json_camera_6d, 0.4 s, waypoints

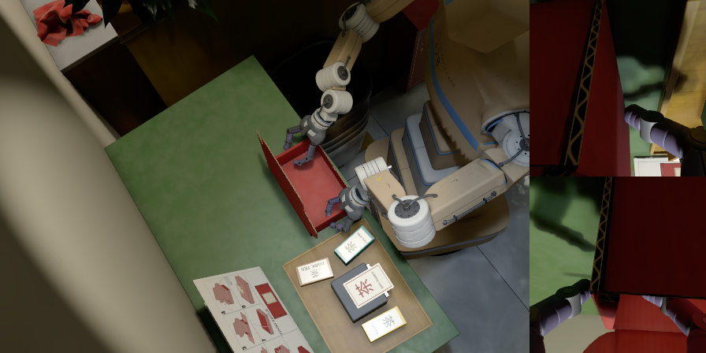R 83 -69 1771, -49 58 64, 50 80 -34, 39, tips 0 -28 146, 0 28 147. L 195 130 1712, -40 49 78, 41 85 -32, 8, tips 0 13 143, 0 -11 144. Base. Camera 2549, -14 -33 -93
{"right": {"position": [0.083, -0.069, 1.771], "rotation": [0.709, -0.158, 0.687, 0.503, 0.796, -0.336], "gripper": 0.039, "thumb": [0.000, -0.028, 0.146], "index": [0.000, 0.028, 0.147]}, "left": {"position": [0.195, 0.130, 1.712], "rotation": [0.820, -0.185, 0.542, 0.407, 0.855, -0.323], "gripper": 0.008, "thumb": [0.000, 0.013, 0.143], "index": [0.000, -0.011, 0.144]}, "base": [0.000, 0.000, 0.000]}

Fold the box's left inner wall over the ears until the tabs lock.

{"right": {"position": [0.083, -0.070, 1.772], "rotation": [0.708, -0.164, 0.687, 0.507, 0.796, -0.332], "gripper": 0.039, "thumb": [0.000, -0.028, 0.146], "index": [0.000, 0.027, 0.147]}, "left": {"position": [0.195, 0.129, 1.712], "rotation": [0.814, -0.187, 0.549, 0.413, 0.853, -0.321], "gripper": 0.016, "thumb": [0.000, 0.022, 0.144], "index": [0.000, -0.017, 0.143]}, "base": [0.000, 0.000, 0.001]}
